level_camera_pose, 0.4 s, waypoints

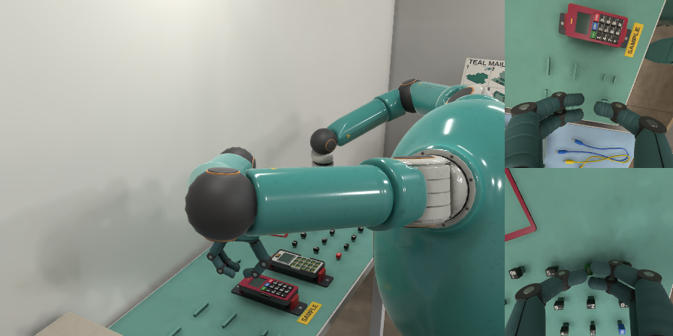R 178 741 1377, -1 100 0, 52 1 85, 2, tips 0 -11 130, 12 10 131, -12 6 130. L -37 614 911, 1 100 0, 92 -1 -38, 12, tips 0 15 130, 12 -14 130, -12 -14 130. Base. Camera 1555, -1 39 92, 100 2 0
R545685594499600500552501585002t500500500i500500500m500500500 L491654478501600500592499462012t500500500i500500500m500500500 B500500500

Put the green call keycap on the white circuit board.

R544680592499600499548501588000t500502499i500497499m500500499 L491654478501600500592499462011t500501500i500499500m500501500
